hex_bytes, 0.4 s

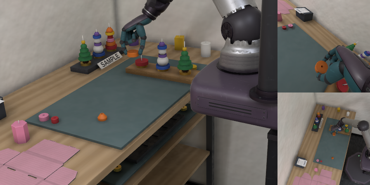R -56 525 1519, -6 96 -26, -98 0 22, 23, tips 15 20 124, 15 71 125, 6 45 63, -10 43 56, -22 42 51. Base. Camera 1504, -3 41 91, 100 7 0

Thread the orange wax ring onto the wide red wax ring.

4597F956482F805766EB1800800800800800800800800800800800800800800800800800800
